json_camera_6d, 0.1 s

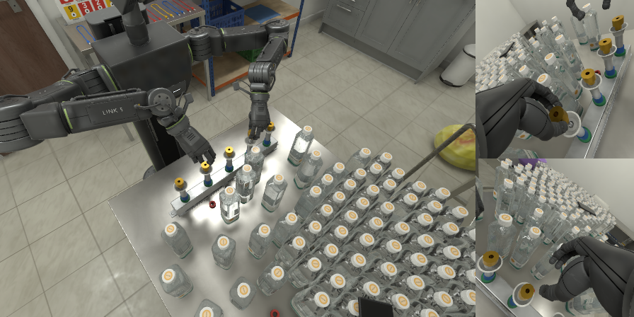R -100 -9 700, 7 48 88, 75 56 -36, 36, tips 13 15 105, 20 63 105, 5 63 105, -8 34 56, -18 33 50. L 49 -91 833, -17 58 80, -16 -81 56, 20, tips 13 -23 104, 20 -55 105, 5 -55 105, -8 -35 47, -18 -35 43. Base. Camera 823, 3 -57 -82
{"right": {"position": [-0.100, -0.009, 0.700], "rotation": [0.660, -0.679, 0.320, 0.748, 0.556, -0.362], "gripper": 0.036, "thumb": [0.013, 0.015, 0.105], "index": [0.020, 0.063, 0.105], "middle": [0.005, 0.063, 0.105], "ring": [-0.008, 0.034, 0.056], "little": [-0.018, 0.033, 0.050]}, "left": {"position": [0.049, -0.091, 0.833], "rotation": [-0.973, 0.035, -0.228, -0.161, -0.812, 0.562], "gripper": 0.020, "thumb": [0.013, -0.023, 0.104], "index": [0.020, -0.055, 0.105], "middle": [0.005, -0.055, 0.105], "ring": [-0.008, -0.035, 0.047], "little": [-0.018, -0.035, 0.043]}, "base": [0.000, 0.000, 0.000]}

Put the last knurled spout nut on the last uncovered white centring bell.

{"right": {"position": [-0.100, -0.009, 0.700], "rotation": [0.660, -0.679, 0.320, 0.748, 0.556, -0.362], "gripper": 0.036, "thumb": [0.013, 0.014, 0.104], "index": [0.020, 0.064, 0.105], "middle": [0.005, 0.063, 0.105], "ring": [-0.008, 0.034, 0.056], "little": [-0.017, 0.033, 0.050]}, "left": {"position": [0.048, -0.087, 0.839], "rotation": [-0.973, 0.034, -0.228, -0.160, -0.812, 0.562], "gripper": 0.005, "thumb": [0.015, -0.039, 0.099], "index": [0.019, -0.047, 0.103], "middle": [0.005, -0.046, 0.102], "ring": [-0.008, -0.035, 0.048], "little": [-0.018, -0.035, 0.043]}, "base": [0.000, 0.000, 0.000]}
